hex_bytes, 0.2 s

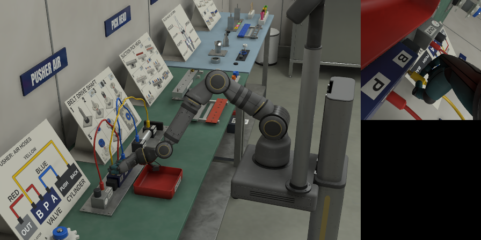R -277 978 1595, -81 29 51, -51 6 -86, 2, tips 13 29 90, 15 48 92, 6 38 52. Camera 1058, -1 44 90, 100 2 0

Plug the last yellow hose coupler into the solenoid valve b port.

8497FB818800800800FFF800800800800800800800800800
